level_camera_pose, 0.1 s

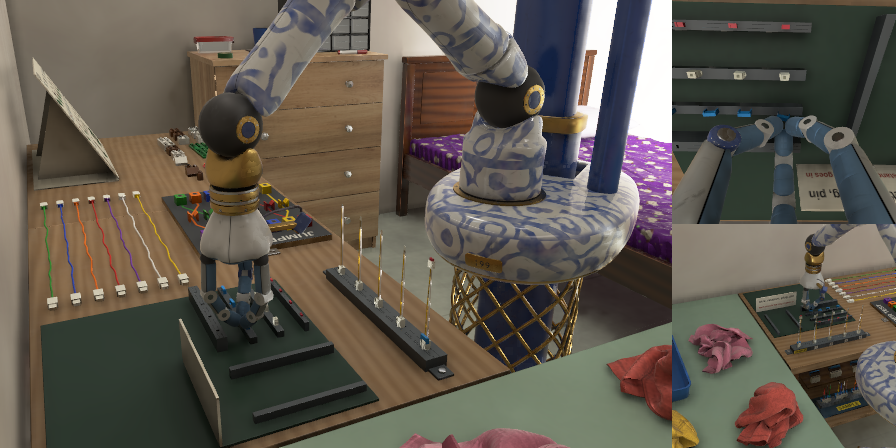R -122 394 695, 0 100 0, -5 0 -100, 2, tips 0 -10 147, 8 6 147, -7 3 146. Camera 430, 0 36 93, 100 -1 0
R470598424500600500495500400002t500500500i500500500m500500500

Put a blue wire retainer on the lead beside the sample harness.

R470597424500600500495500400000t500502499i498497498m502499499
